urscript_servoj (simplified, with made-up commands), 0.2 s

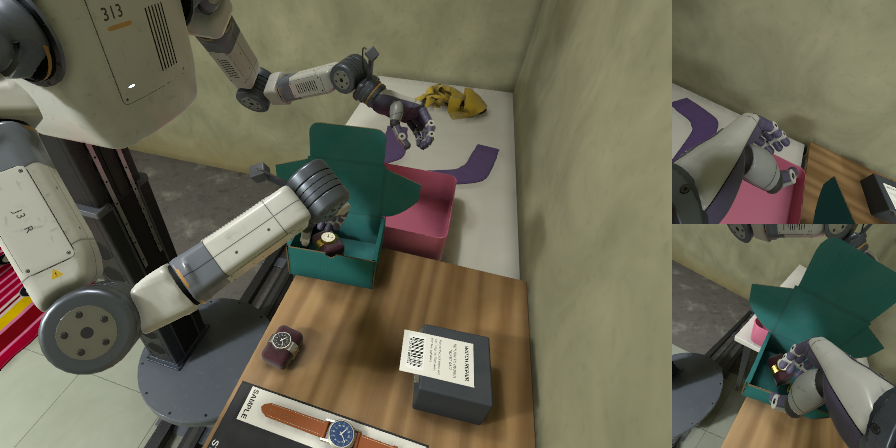R joints 35 24 -51 103 73 -80 -29, 397 3 931, -23 0 -97, 1 100 0, 39, tips 15 21 124, 21 74 125, 4 75 125, -12 73 122, -27 75 109. L joints -2 34 0 120 31 -50 73, 553 259 1023, 47 -67 -58, -82 -57 0, 34, tips 15 -22 124, 21 -71 126, 4 -71 125, -12 -72 122, -27 -73 109. Torso joints 799. Base. Camera 613 -511 1443, -23 71 -66, 95 31 1
right: servoj([0.6126, 0.4172, -0.8971, 1.7926, 1.2743, -1.3974, -0.5042])
right: rq_move(152)
right: set_thumb([0.015, 0.021, 0.124])
right: set_index([0.021, 0.074, 0.125])
right: set_middle([0.004, 0.075, 0.125])
right: set_ring([-0.012, 0.073, 0.122])
right: set_little([-0.027, 0.075, 0.109])
left: servoj([-0.0363, 0.5954, -0.0002, 2.0899, 0.5463, -0.8731, 1.2767])
left: rq_move(165)
left: set_thumb([0.015, -0.022, 0.124])
left: set_index([0.021, -0.071, 0.126])
left: set_middle([0.004, -0.071, 0.125])
left: set_ring([-0.012, -0.072, 0.122])
left: set_little([-0.027, -0.073, 0.109])
set_torso([0.799])
set_base([0.000, 0.000, 0.0000])

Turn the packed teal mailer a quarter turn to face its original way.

right: servoj([0.6238, 0.4295, -0.9080, 1.7859, 1.3057, -1.4209, -0.5968])
right: rq_move(158)
right: set_thumb([0.015, 0.024, 0.124])
right: set_index([0.021, 0.072, 0.125])
right: set_middle([0.004, 0.073, 0.125])
left: set_ring([-0.012, -0.071, 0.122])
set_base([0.000, 0.000, 0.0002])
